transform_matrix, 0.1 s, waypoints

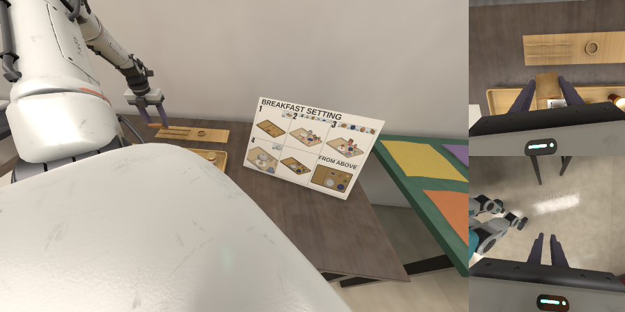R 289 -391 1009, 0 0 -100, 44 -90 0, 18. L 187 773 947, 7 11 -99, 81 -58 -1, 62. Base. Head 54 46. Camera 117 65 1367, 41 57 -72, 81 -58 0
right matrix: 0.896 0.444 -0.004 0.289 0.444 -0.896 -0.004 -0.391 -0.005 0.002 -1.000 1.009; gripper: 0.018
left matrix: 0.580 0.812 0.068 0.187 0.805 -0.584 0.107 0.773 0.127 -0.007 -0.992 0.947; gripper: 0.062
base: 0.000 0.000 0.000
head: 0.950 0.801

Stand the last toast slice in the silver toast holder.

right matrix: 0.896 0.445 0.002 0.289 0.445 -0.896 -0.002 -0.391 0.001 0.003 -1.000 1.009
left matrix: 0.592 0.806 0.003 0.182 0.806 -0.592 0.015 0.758 0.014 -0.006 -1.000 0.950; gripper: 0.061
base: 0.000 0.000 -0.001
head: 0.944 0.800
